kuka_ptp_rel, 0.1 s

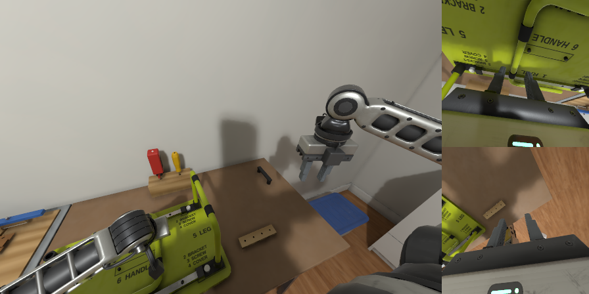R joints -46 80 61 128 93 -107 58, 281 -400 266, -1 -2 -100, -47 -88 2, 40. L joints 48 26 -76 111 -152 91 75, 418 53 78, 42 -1 -91, 3 100 0, 41. Torso joints 473. Base. Head -25 34. Camera 120 -38 565, 75 -36 -55, -43 -90 0

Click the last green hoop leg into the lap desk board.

L: PTP_REL {A1 -0.48, A2 -0.07, A3 -0.39, A4 -0.71, A5 -0.61, A6 -0.84, A7 -0.01}
